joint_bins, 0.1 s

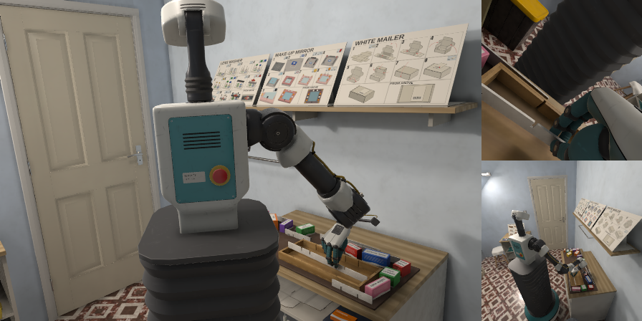R joints 4 41 72 72 -110 -137, 255 -438 56, 1 11 -99, -60 79 8, 0, tips 15 39 124, 24 53 125, 6 53 126, -10 42 57, -21 41 52. Torso joints 460. Base. Camera -849 -32 699, 98 -7 -21, -9 -99 -6

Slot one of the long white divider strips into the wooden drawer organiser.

131 126 124 125 126 127 0 128 128 128 128 128 128 128 128 128 128 128 128 128 128 128 128 128 128 128
